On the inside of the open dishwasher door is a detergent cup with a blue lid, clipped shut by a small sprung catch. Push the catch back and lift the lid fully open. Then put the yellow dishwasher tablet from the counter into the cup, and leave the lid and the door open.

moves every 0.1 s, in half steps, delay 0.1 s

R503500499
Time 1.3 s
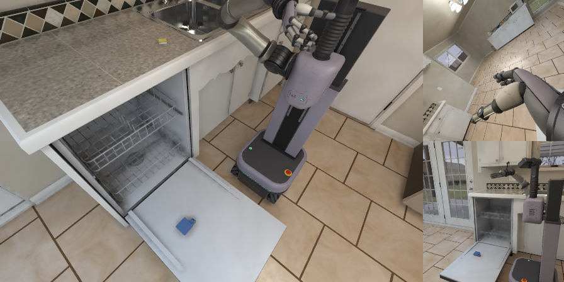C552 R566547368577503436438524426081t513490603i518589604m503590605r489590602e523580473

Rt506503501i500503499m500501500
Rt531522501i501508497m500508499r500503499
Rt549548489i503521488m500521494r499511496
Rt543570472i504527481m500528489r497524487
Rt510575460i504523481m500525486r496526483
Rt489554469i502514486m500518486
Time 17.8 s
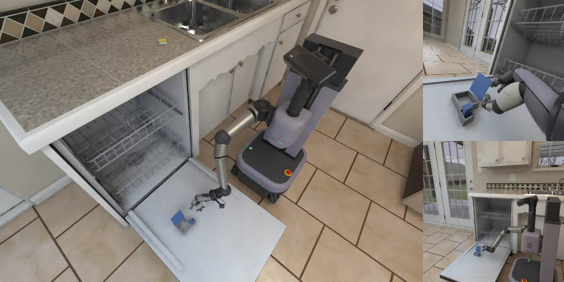C552 R489778344453571447412459523026t514515603i513572608m505536562r491534556e526706415

Rt499483499i500512497
hold
Rt500497499
hold
R500496500
R500490500e500492500
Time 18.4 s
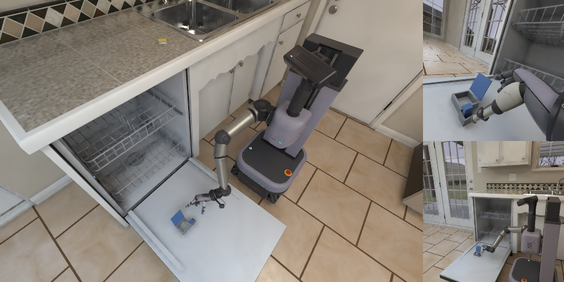C552 R489778344453571447412459523060t513490603i513589604m505536562r491534556e526706415

R500480500e500482500
R502468501e500470500
R502456501e500458500
R502446501e499448502
R500436500e497440501
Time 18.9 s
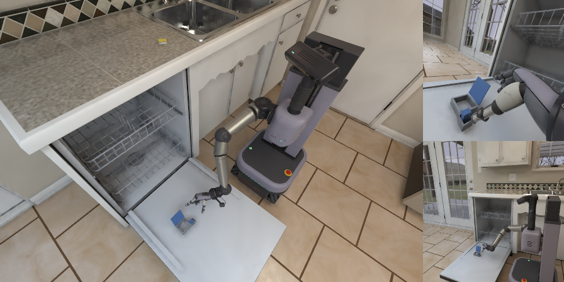C552 R489771344453571447412459524061t513489603i513589604m505536562r491534556e526699415

R500434500e496440502
R500436500e497440501
R501442498e500446500
R501444498e501448498
R503444499e500448500
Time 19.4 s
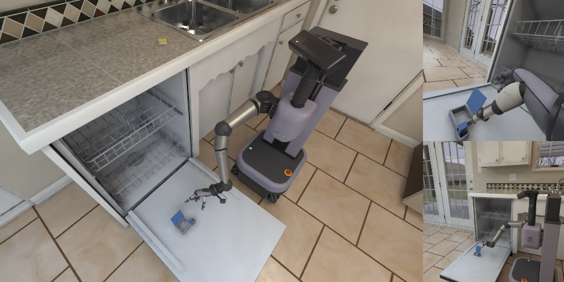C552 R489760344453571447412459524061t513489603i513589604m505536562r491534556e525689415

R502446501e500448500
R502444501e500446500
R500442500e500444500
R500444500e501444498
R500446500e501446498
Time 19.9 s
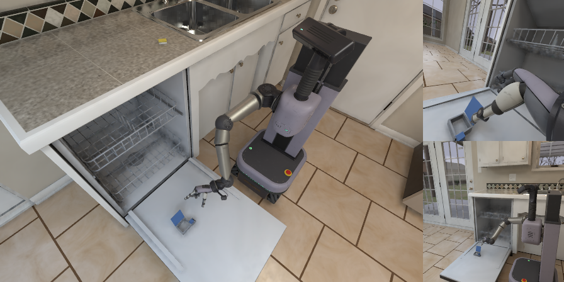C552 R489749344453571447412459523061t513489603i513589604m505536562r491534556e525678415

R500448500e501448498
R500448500e500450500
R502448501e500450500
R502446501e499448502
R502446501e500450500
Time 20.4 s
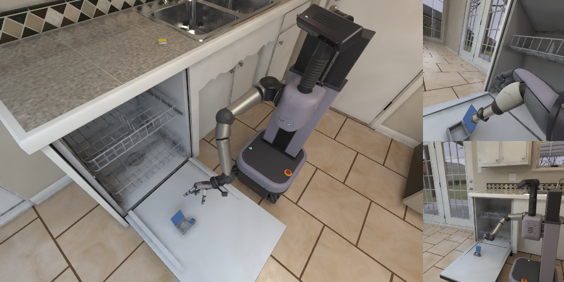C552 R489737344453571447412459523061t513489603i513589604m505536562r491534556e525665415

R501442498e500446500
R501444498e500446500
R501448498e500450500
R502452501e500454500
R502450501e500452500
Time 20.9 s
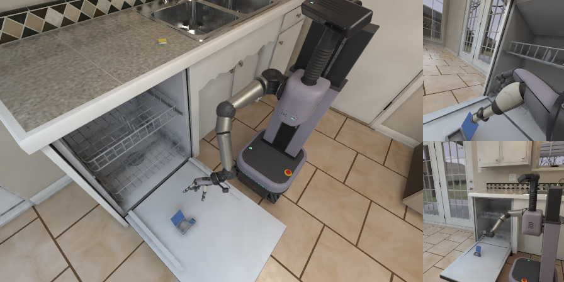C552 R489727344453571447412459523061t513489603i513589604m505536562r491534556e525657415

R502448501e500450500
R502448501e500450500
R500450500e500450500
R500452500e501454498
R500460500e504460498
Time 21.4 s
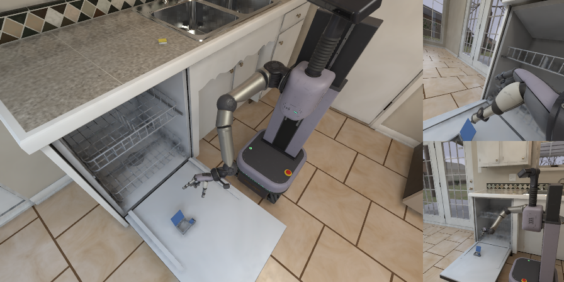C552 R489717344453571447412459523061t513489603i513589604m505536562r491534556e525645415

R503470499e505470499
hold
R503492499
hold
hold
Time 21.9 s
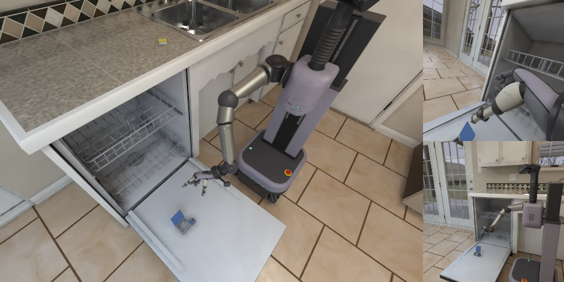C552 R489713344453571447412459523061t513489603i513589604m505536562r491534556e526641415

hold
R502492501
R502484501e500486500
R500474500e500474500
R500462500e501464498
R502454501e500454500
R502440501e497444501
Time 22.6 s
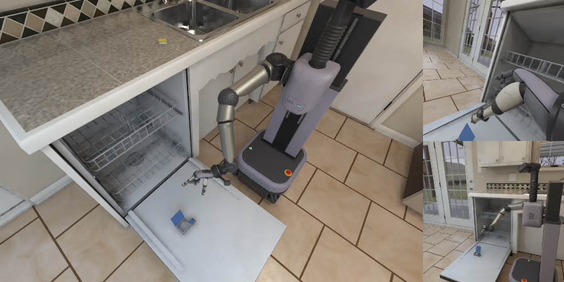C552 R489709344453571447412459523061t513489603i513589604m505536562r491534556e526636415

R502432501e496436502
R502432501e496436502
R502436501e499440502
R501438498e500440500
R501438498e500442500
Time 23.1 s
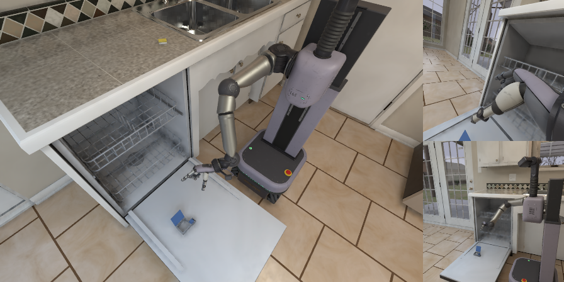C552 R489697344453571447412459523061t513489603i513589604m505536562r491534556e525626415

R501440498e500442500
R502442501e500444500
R502442501e500444500
R502440501e500442500
R502440501e500440500
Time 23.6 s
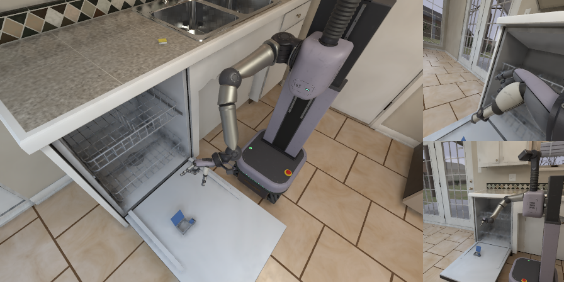C552 R489686344453571447412459523061t513489603i513589604m505536562r491534556e525614415

R502438501e500440500
R503438499e500440500
R503438499e500442500
R503440499e500442500
R502446501e501446498
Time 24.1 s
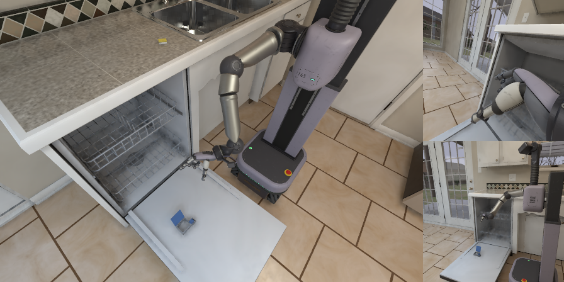C552 R489673344453571447412459523061t513489603i513589604m505536562r491534556e525602415

R500446500e501448498
R500444500e500446500
R501442498e500444500
R502446501e500448500
R503446499e500448500
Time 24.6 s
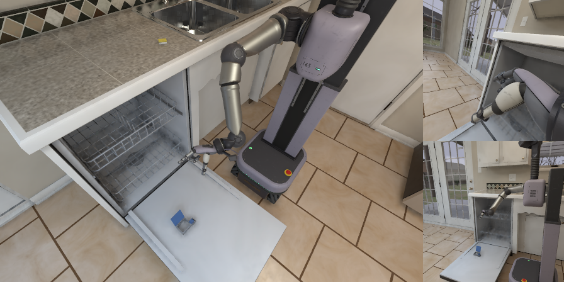C552 R489662344453571447412459524061t513489603i513589604m505536562r491534556e525590415

R502448501e500450500
R502448501e500450500
R502452501e503452499
R502460501e504458498
R503470499e504470498
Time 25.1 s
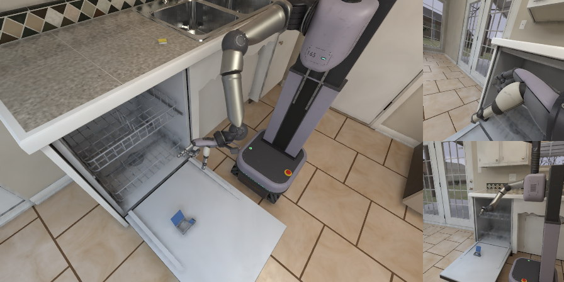C552 R489652344453571447412459524061t513489603i513589604m505536562r491534556e525580415

hold
hold
hold
hold
R497474517497508498500t500512501i500493501
R491450534491514495500t500517501i500489501
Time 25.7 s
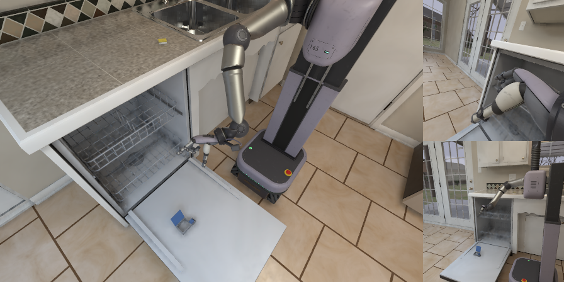C552 R489648344453571447412459524060t513490603i513589604m505536562r491534556e525576415

R483420555485522491500i500486501
R479402569481526489500t500512500i500486500
R476392579479530488500i500494500
R476388582480532486500i500494500
R475388583479534485500t500505500i500496500
